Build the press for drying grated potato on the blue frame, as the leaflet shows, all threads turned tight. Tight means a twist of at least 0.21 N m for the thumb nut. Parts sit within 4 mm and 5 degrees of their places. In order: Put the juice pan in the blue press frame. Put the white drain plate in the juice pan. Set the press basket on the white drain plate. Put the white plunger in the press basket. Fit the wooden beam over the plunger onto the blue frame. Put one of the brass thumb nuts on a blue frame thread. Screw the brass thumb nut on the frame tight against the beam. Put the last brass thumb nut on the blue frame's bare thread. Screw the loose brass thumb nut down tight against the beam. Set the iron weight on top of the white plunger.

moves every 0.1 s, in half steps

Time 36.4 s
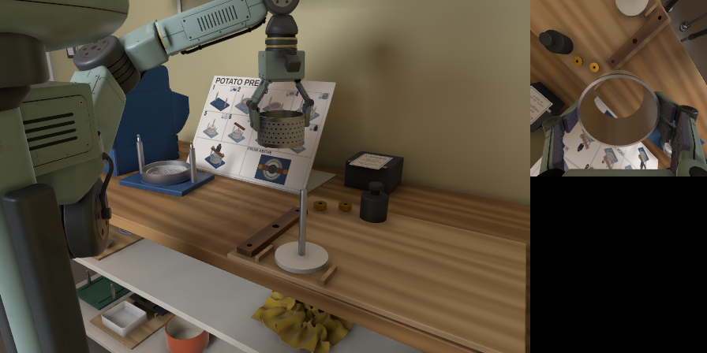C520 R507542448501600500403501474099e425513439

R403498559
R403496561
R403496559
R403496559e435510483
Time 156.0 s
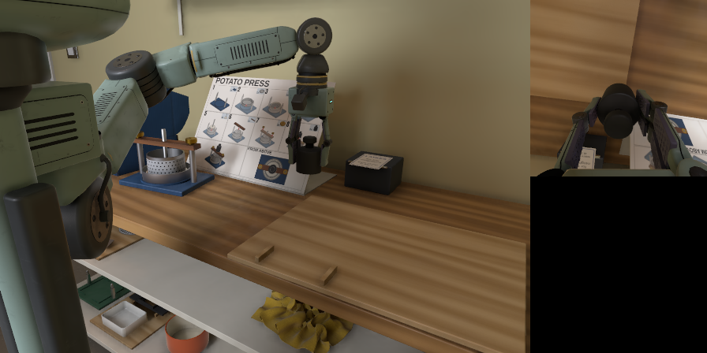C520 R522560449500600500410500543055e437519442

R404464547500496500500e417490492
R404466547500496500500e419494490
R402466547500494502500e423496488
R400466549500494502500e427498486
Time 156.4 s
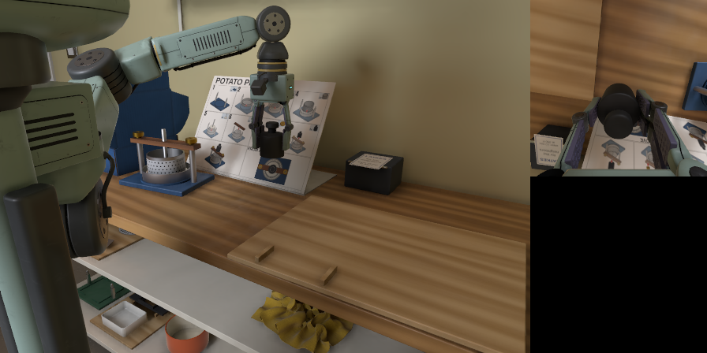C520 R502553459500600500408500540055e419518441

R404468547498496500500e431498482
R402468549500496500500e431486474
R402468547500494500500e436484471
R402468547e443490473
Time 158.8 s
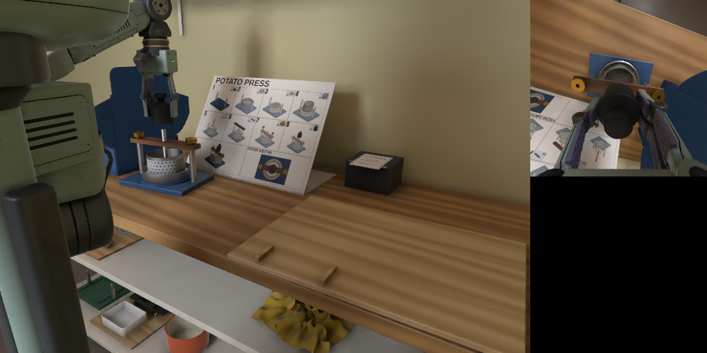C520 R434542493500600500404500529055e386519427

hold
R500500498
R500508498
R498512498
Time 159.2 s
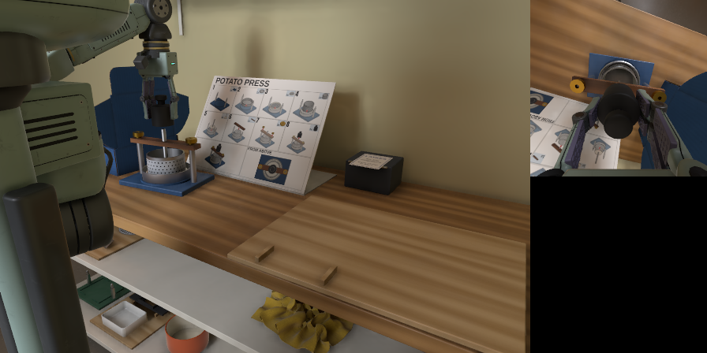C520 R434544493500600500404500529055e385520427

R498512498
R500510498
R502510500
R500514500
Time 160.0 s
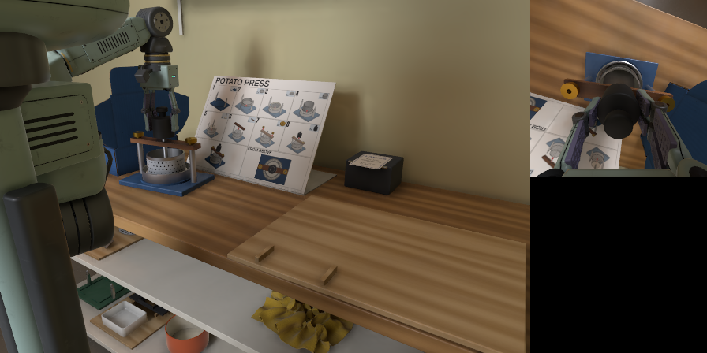C520 R434551493500600500404500529055e382524427

hold
hold
R500500498500500500519
hold
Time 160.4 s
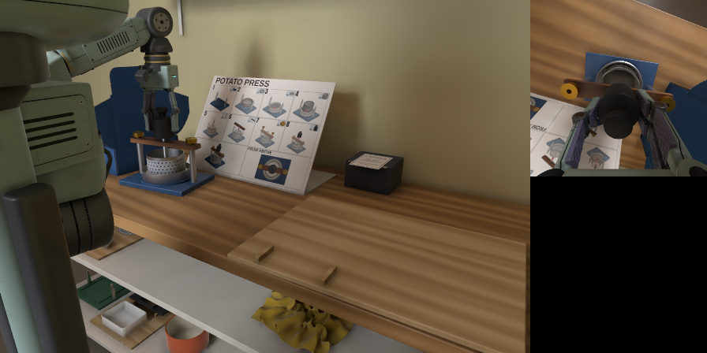C520 R434551493500600500404500529056e382524427

hold
hold
hold
hold
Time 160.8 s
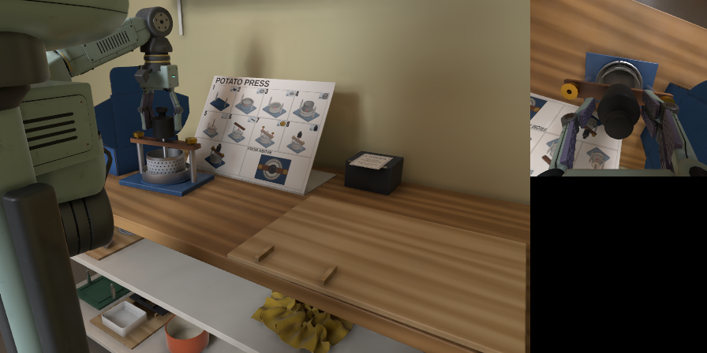C520 R434551493500600500404500529074e382524427

R498492500
R498478498
R495464484
R490462464
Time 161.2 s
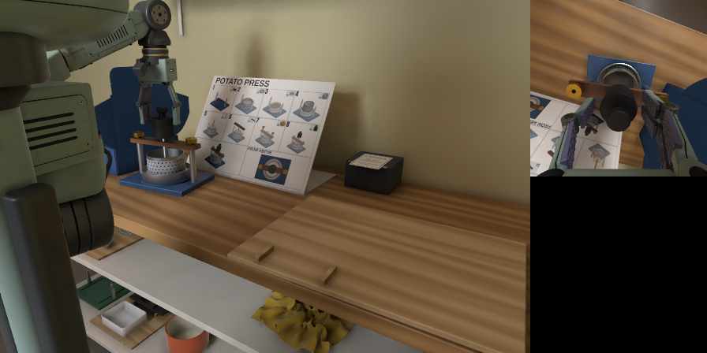C520 R433546491500600500404500529074e383522426

R481466439
R474474413
R471482399
R471490397
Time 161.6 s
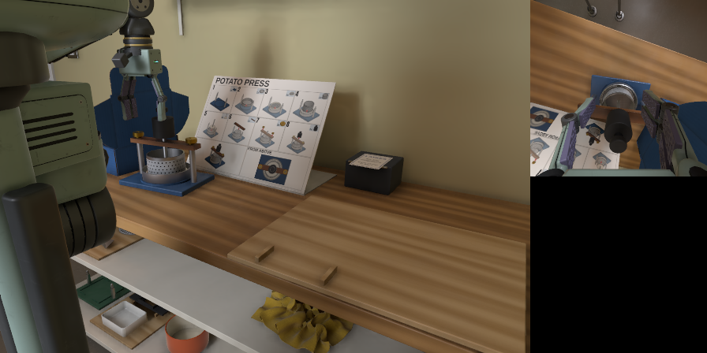C520 R428541473500600501404500529074e373520417

R473496411e451494434
R481500435e465486444
R488500463e482490467
R495502484e493498488
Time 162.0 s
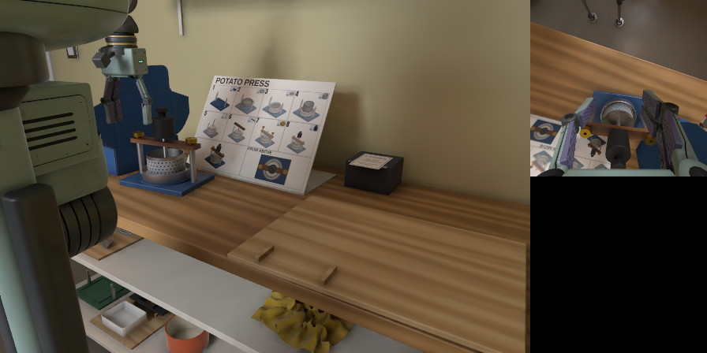C520 R424541461500600501404500529074e365519406

hold
hold
hold
hold
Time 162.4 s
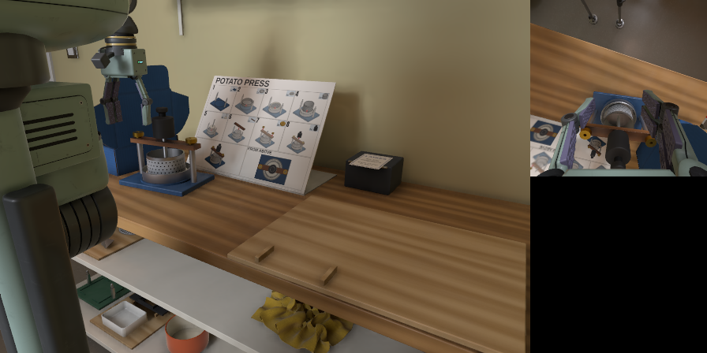C520 R424541461500600500404500529074e365519405

hold
R500500502
hold
hold
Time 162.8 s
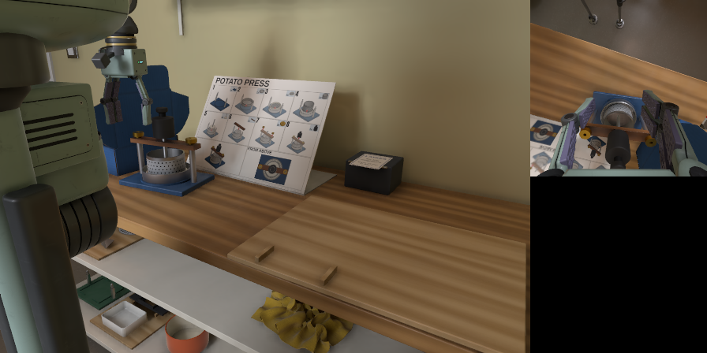C520 R424541461500600500404500529074e365519405

hold
hold
hold
hold
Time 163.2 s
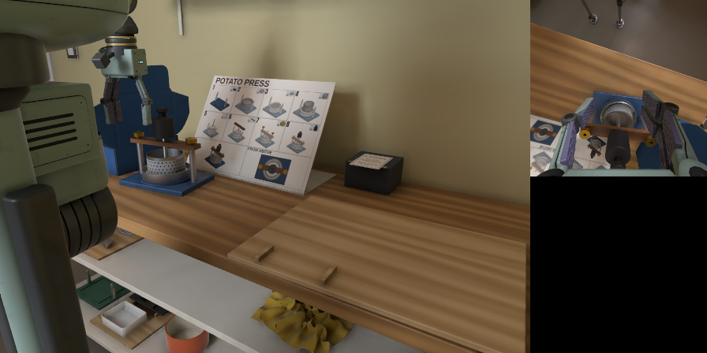C520 R424541461500600500404500529074e365519405

hold
hold
hold
hold
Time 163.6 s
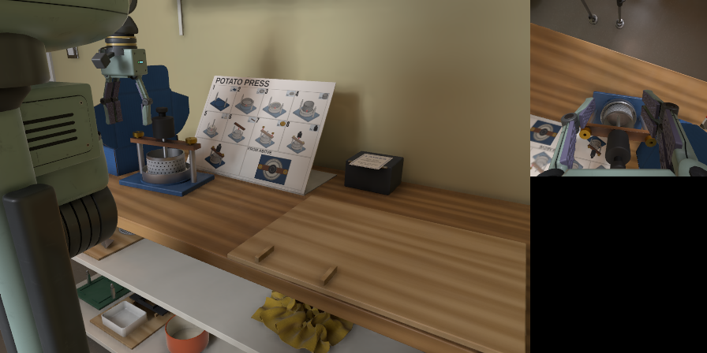C520 R424541461500600500404500529074e365519405

hold
hold
hold
hold
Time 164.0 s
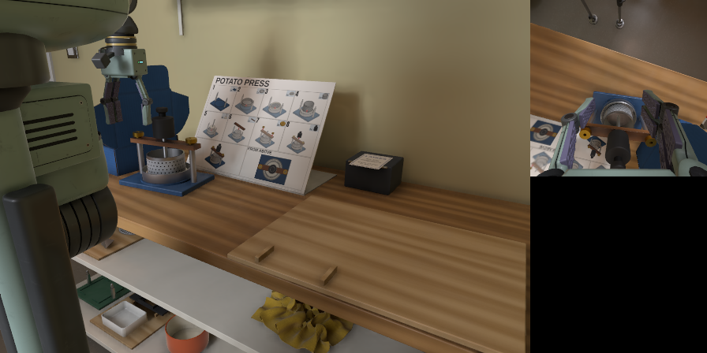C520 R424541461500600500404500529074e365519405

done
